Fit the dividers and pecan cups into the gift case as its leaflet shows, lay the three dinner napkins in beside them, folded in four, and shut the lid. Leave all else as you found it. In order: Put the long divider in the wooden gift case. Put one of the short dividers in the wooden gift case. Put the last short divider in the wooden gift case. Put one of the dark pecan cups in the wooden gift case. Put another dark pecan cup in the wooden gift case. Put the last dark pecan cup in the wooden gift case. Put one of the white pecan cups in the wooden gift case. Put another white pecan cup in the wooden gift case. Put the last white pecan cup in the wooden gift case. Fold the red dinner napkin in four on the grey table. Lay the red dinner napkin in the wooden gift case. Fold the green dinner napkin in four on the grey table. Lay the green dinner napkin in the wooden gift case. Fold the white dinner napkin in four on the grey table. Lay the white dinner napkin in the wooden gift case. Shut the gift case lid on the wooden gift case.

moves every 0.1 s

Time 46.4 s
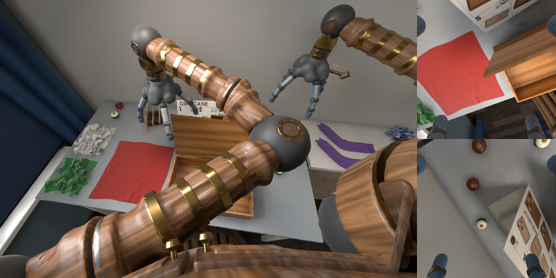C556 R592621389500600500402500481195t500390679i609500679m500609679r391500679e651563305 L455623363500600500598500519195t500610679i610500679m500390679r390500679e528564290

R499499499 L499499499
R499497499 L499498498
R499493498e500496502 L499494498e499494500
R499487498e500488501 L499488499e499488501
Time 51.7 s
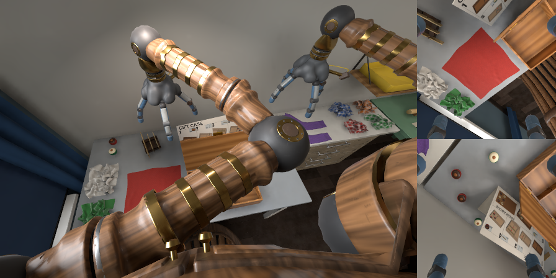C556 R592621389500600500402500481195t500390679i609500679m500609679r391500679e651563304 L454623364499600500598501519195t500610679i610500679m500390679r390500679e527565290

L496497502501500501500
L495496503502500502500e499508501
L494495504502499503500e498512502
L493495505502499503500e496509505
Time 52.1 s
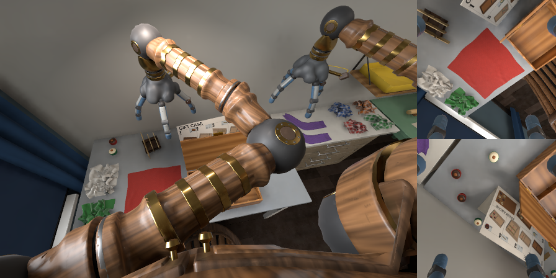C556 R592621389500600500402500481195t500390679i609500679m500609679r391500679e651563304 L452622366496600502598504519195t500610679i610500679m500390679r390500679e527568291

L492494506502500503500e497508504
L491492507503500504500e497510503
L490492507503500504500e497511503
L490493507503500505500e496511504
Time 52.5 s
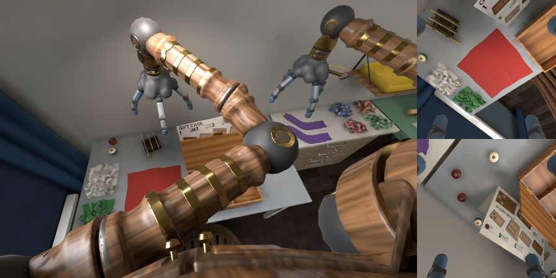C556 R592621389500600500402500481195t500390679i609500679m500609679r391500679e651563304 L449619370490599506598508520195t500610679i610500679m500390679r390500679e526571292

L490491509503500505500e496513504
L490490509503500505500e495514505
L490490509503500506500e495515504
L490489510504500507500e495516503
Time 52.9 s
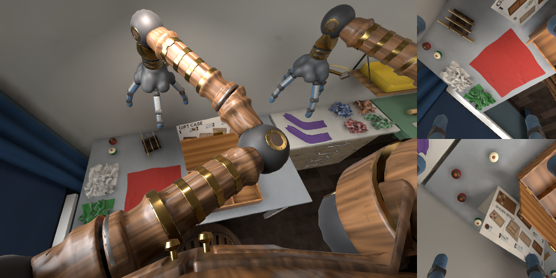C556 R592621389500600500402500481195t500390679i609500679m500609679r391500679e651563304 L445614374482598510597516520195t500610679i610500679m500390679r390500679e524576294

L490489511504500507500e494519503
L491488511504501507500e493519504
L491487511504501507500e493518504
L492487511504501508500e492519504
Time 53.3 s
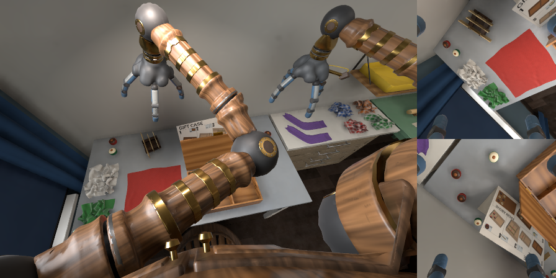C556 R592621389500600500402500481195t500390679i609500679m500609679r391500679e651563304 L440609380471594516594525521195t500610679i610500679m500390679r390500679e521584296

L493487512504501508500e491520504
L494487512505501509500e491523502
L495487511505502509500e491521502
L497488511504502509500e489522503
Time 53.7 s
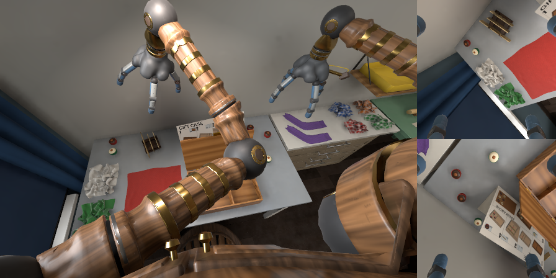C556 R592621389500600500402500481195t500390679i609500679m500609679r391500679e651563304 L438603387459589522591536521195t500610679i610500679m500390679r390500679e517593297

L499488512504502510500e488523503
L500489512504503510500e487524502
L502490512503503510500e486524502
L504492511503503511500e486525501
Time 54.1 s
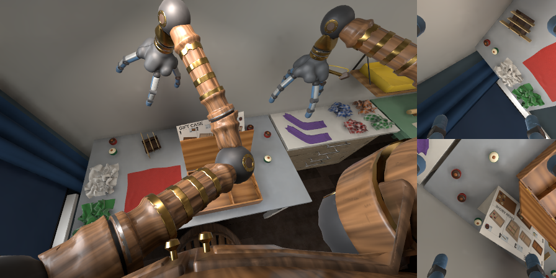C556 R592621389500600500402500481195t500390679i609500679m500609679r391500679e651563304 L438599392449581528586547520195t500610679i610500679m500390679r390500679e512603298

L506494511503504511500e486526499
L508495510503505511500e485526498
L510497510503505511500e484526498
L512500510503505511500e483526498
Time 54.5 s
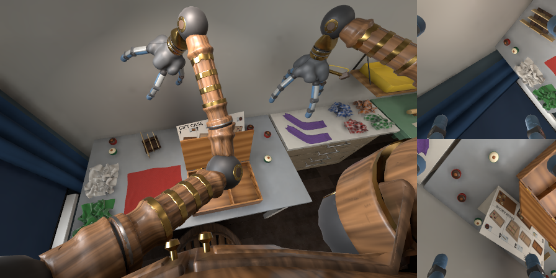C556 R592621389500600500402500481195t500390679i609500679m500609679r391500679e651563304 L442596399436569535576562517195t500610679i610500679m500390679r390500679e505615297

L514503509502505511500e482526497
L516507508501506512500e481526496
L518511507501506512500e480526494
L520515506500506511500e480525493
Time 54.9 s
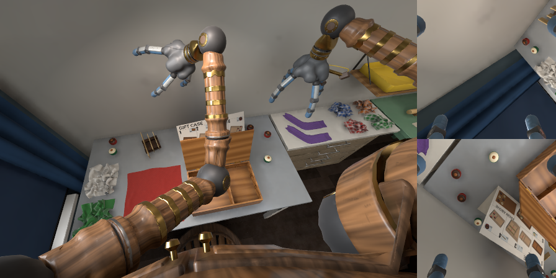C556 R592621389500600500402500481195t500390679i609500679m500609679r391500679e651563304 L448598403429557541567574513195t500610679i610500679m500390679r390500679e497627294

L520519505499507511500e480525493
L521523503499508511500e479526491
L522527501499508511500e478525489
L523530500498508511500e478524489
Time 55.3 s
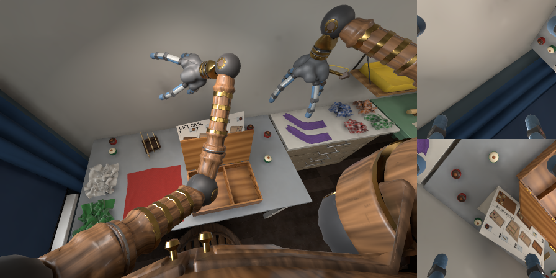C556 R592621389500600500402500481195t500390679i609500679m500609679r391500679e651563304 L458607406425545548553584505195t500610679i610500679m500390679r390500679e488639290

L522534499497509511500e476523489
L519536497495511510500e474523488
L516534497493514509500e472521489
L511526498491516506500e472518494
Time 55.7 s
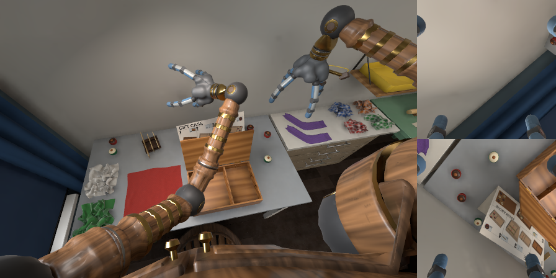C556 R592621389500600500402500481195t500390679i609500679m500609679r391500679e651563304 L469624406427535559536593490195t500610679i610500679m500390679r390500679e476650284

L504513500491516503500e474512499
L497500503492515501500e476507504
L493490504493514499500e479503508
L490485504495514498500e480502510
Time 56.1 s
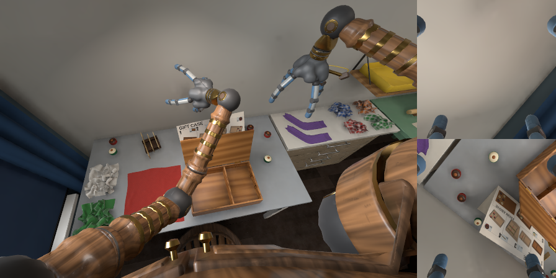C556 R592621389500600500402500481195t500390679i609500679m500609679r391500679e651563304 L470627407440541569529591471195t500610679i610500679m500390679r390500679e465654284

L488481503497513497500e480501510
L487479501498511497500e480499511
L485479500499510497500e480498511
L483481499499510497500e479499509
